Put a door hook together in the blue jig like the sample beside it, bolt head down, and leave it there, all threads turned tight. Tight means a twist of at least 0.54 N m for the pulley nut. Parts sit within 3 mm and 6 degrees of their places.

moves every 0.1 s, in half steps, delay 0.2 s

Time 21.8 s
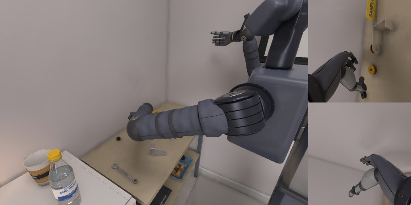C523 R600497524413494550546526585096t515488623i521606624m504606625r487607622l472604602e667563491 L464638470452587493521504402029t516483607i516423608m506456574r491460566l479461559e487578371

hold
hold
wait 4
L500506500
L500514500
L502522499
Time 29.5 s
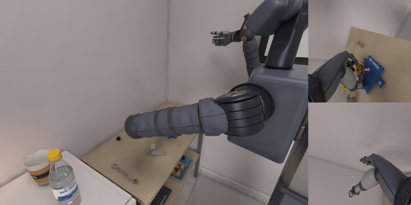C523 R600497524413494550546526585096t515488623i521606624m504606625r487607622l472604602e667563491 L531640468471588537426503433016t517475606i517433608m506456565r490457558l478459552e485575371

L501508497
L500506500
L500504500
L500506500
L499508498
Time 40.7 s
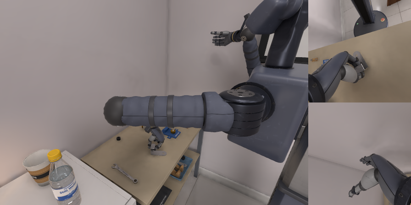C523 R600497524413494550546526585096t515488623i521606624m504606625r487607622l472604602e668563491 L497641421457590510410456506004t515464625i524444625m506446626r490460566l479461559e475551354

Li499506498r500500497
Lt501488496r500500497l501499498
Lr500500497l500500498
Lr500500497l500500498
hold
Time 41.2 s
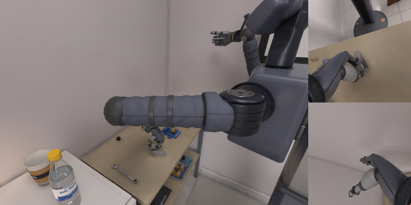C523 R600497524413494550546526585096t515488623i521606624m504606625r487607622l472604602e668563491 L497641421457590510410456506001t515462624i524445625m507446625r490460562l479460556e475551354

Lr500499497l500499498
L500498500
L500494500
L500488500t502488496r499499498l500499498e499486503
L500482500
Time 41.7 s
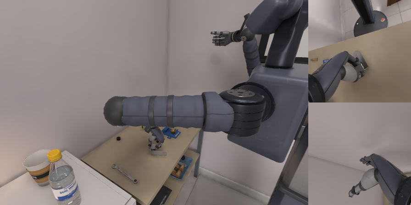C523 R600497524413494550546526585096t515488623i521606624m504606625r487607622l472604602e668563491 L497641421457590510410456506001t515462624i524445625m507446625r491459558l479459553e475551354

L503474501
L503466505r500498499
L507460519500504500500
L516456537500508500500
L524456557500514500500
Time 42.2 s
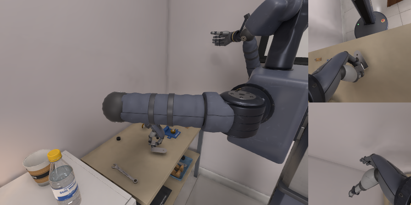C523 R600497524413494550546526585096t515488623i521606624m504606625r487607622l472604602e667563491 L497634422457590511410456506001t515461624i524445625m507446625r490458556l478458551e474547354

L530458577500520500500
L535462587500526500500e528484582
L538466593500528500500
L539472595500528500500
L540478596500528500500
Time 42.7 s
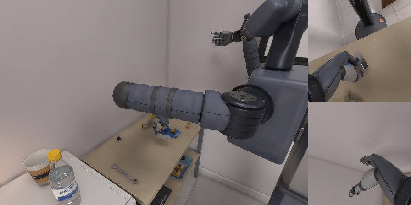C523 R600497524413494550547526585096t515488623i521606624m504606625r487607622l472604602e667564491 L505623441460590518413456522001t515461624i524445625m507446625r490457556l478458551e479543369

L539488595500528500500e557510590
L539496595500526500500e564512586
L534508584501520502500e566520577
L526522565503512501500e555522555
L515528539502506499500e537522533
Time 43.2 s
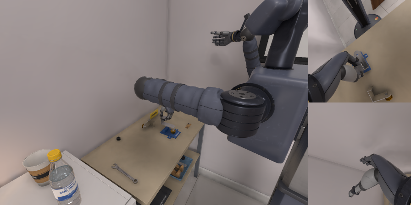C523 R600497524413494550547526585096t515488623i521606624m504606625r487607622l472604602e667563491 L516619467466590527421457544001t515461624i524445625m507446625r490457556l478458551e493545393

L505528515
L499522503
L498514501
L499508498
hold
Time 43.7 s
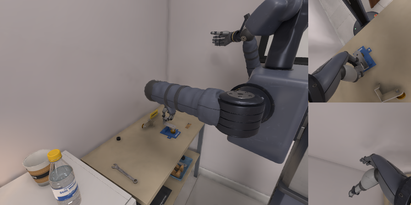C523 R600497524413494550546526585096t515488623i521606624m504606625r487607622l472604602e667563491 L518626475467590529423457547001t515461624i524445625m507446625r490457556l478458551e502551402

L499500498
L500500500
Lt503488496
hold
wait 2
L499502498504500498500
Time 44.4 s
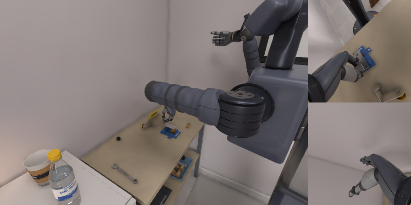C523 R600497524413494550546526585096t515488623i521606624m504606625r487607622l472604602e667563491 L519627475467590529423457547001t515462624i524445625m507446625r490457556l478458551e502552402

L499506498506500495500
L496510497507498492500
L496512497511498490500
L496512497509498491500
L499512498506498495500
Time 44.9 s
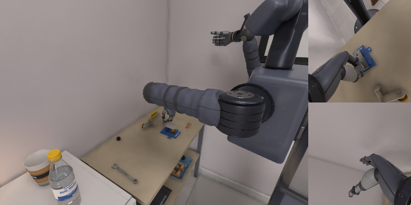C523 R600497524413494550546526585096t515488623i521606624m504606625r487607622l472604602e667563491 L518628475470590532421457545001t515462624i524445625m507446625r490457556l478458551e500553400

L502510499
L500508500502500499500
L500506500
L500506500
L500506500
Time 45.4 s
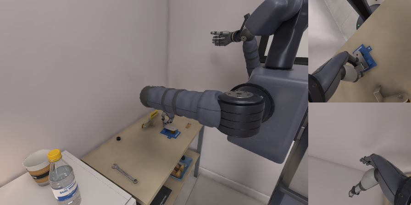C523 R600497524413494550546526585096t515488623i521606624m504606625r487607622l472604602e667563491 L518631475473589537419459541001t515462624i524445625m507446625r490457556l478458551e497556397

L500506500
L501504497
L501502497500496500500
L497500495500492500500
L497500495498488501500
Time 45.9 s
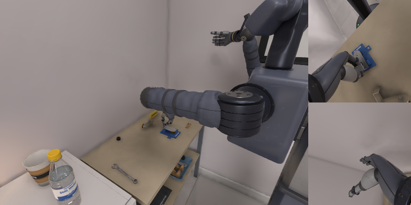C523 R600497524413494550546526585096t515488623i521606624m504606625r487607622l472604602e667563491 L518633475473589537419459541001t515462624i524445625m507446625r490457556l478458551e498557397

L499500498495492503500
L501502502491498505500
L502504504491502505500
L504504503495506503500
L503502501
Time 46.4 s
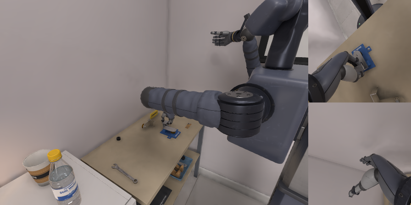C523 R600497524413494550546526585096t515488623i521606624m504606625r487607622l472604602e667563491 L518634474470590532417459537001t515462624i524445625m507446625r490457556l478458551e499557398

hold
L500500500
hold
hold
hold
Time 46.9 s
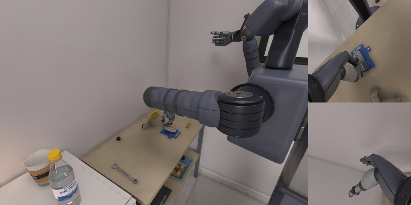C523 R600497524413494550546526585096t515488623i521606624m504606625r487607622l472604602e667563491 L518634475469590531419458541001t515462624i524445625m507446625r490457556l478458551e501557400

hold
Lt502494498i499503499m499503499
Lt499500500i500501500m500501500
Lt500501500i500498500m500498500
Lt500502500i500497500m500497500
Lt501503500i500496500m500496500
Lt500507500i500493500m500492500r500501502l500501501
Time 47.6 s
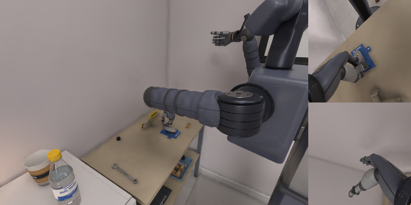C523 R600497524413494550546526585096t515488623i521606624m504606625r487607622l472604602e667563491 L518634475469590531419458541005t515464625i524443626m507445625r490457556l478458551e501557400

Lt500510500i500490500m500489500r500504503l501503503
Lr500502506l501502505
Lr500501504l500501503
Lr500500503l500500502
Lr500500502l500500502
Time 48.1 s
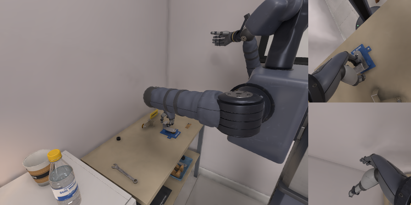C523 R600497524413494550546526585096t515488623i521606624m504606625r487607622l472604602e667563491 L518634475469590531419458541027t515474625i524432625m506433625r490460560l479461555e501557400

Lr500500502
Lr500500502l501500502
Lr500500502
Lr500500502l500500502
Lr500500502
L502498499l500500501
L503496496
L504490496e496486502
L506486495
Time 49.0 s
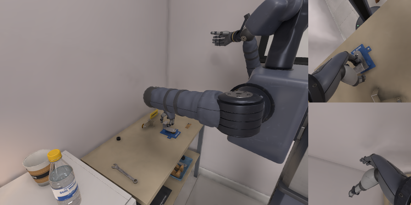C523 R600497524413494550546526585096t515488623i521606624m504606625r487607622l472604602e667563491 L518634475469590531419458541028t515475625i524432626m506432625r490460566l478461559e501557400

L512482494
L513478491
L515476490
L515474490
L512474492
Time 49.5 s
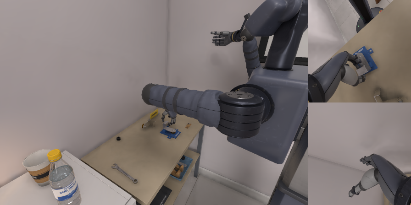C523 R600497524413494550546526585096t515488623i521606624m504606625r487607622l472604602e667563491 L520631473469590531419458541028t515475625i524432626m506432625r490460566l479461559e499554399

L506472495
L502474499
L500482500
L500492500
L500496500
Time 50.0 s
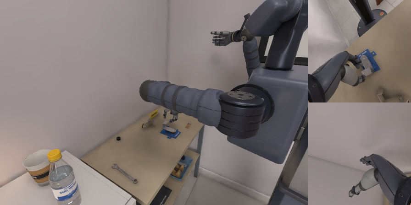C523 R600497524413494550546526585096t515488623i521606624m504606625r487607622l472604602e667564491 L523623472469590531419458540028t515475625i524432626m506432625r490460566l479461559e497549398

hold
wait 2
Lt500501500i500498500
Lt499509501i498489502m499507496
Lt500522502i497477502m499521478
Lt500531499i494471499m499523462
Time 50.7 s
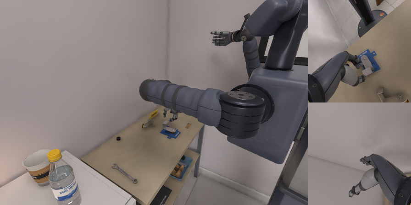C523 R600497524413494550546526585096t515488623i521606624m504606625r487607622l472604602e667564491 L523622471469590531419458541028t515475625i524431626m506432625r490460566l479461559e497549398

Lt501527497i495476496m501512461
Li494487496m501503474
Lt500507498
Li498498499m500501496
hold
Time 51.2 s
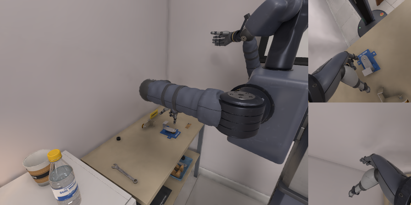C523 R600497524413494550546526585096t515488623i521606624m504606625r487607622l472604602e667564491 L523622472469590531419458541069t515510624i517396624m506456579r490460566l479461559e497549398

Lm500500499
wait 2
L509502504499494498500t500492501i500508502
L522506512497486495500t500484501i500517499
L537508519496476488500t500485498i500517496e522512522
L549508527495468482500t500488493i500513489e527512522
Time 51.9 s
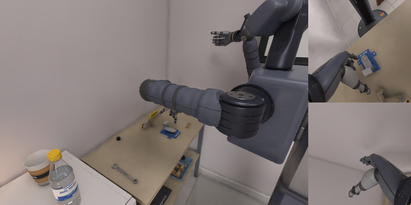C523 R600497524413494550546526585096t515488623i521606624m504606625r487607622l472604602e667564491 L524622472469590530418459539069t515510623i515396624m506456574r490460566l479461559e498549398

L565508535497458477500t500488485i501512485
L577510542497448472500t500490486i501511489
L585512544500444469500t501489490i501510494e526554511
L588514545504442469500t501489496i501509499e519564502
L580520543508444471500t502490498i501505499e514558497
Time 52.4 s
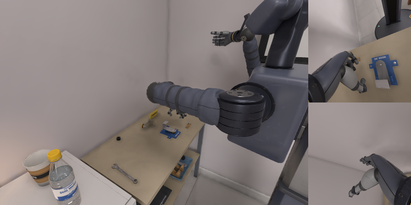C523 R600497524413494550546526585096t515488623i521606624m504606625r487607622l472604602e668563491 L540625480478596517403477509031t516486611i516423609m506456574r490460566l479461559e505555404

L568524537510452475500t501491499i500505500e512540496
L555534528509466482500t500499500i500501500
L539542520507478487500t499504500i500504499m500500499r500500499l500500499
L521540510505488493500t500501500i500503500m500500501r499500500l501500500
L505532502t500497500m500500501r500500501
